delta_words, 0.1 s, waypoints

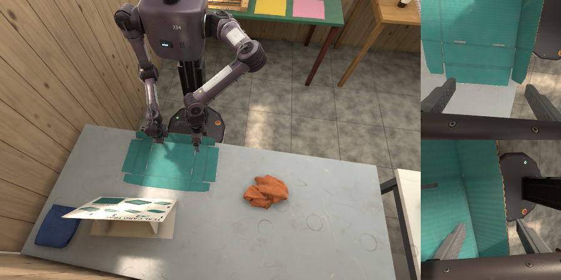R -307 1194 673, 6 93 36, 16 -36 92, 75. L -84 1028 553, 0 100 0, 13 0 99, 104. Base. Camera 1231, -2 88 47, 100 3 0

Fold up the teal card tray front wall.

R left 1 tipnear 1 close 3 L left 6 near 1 ccw 3 open 2 B500500500
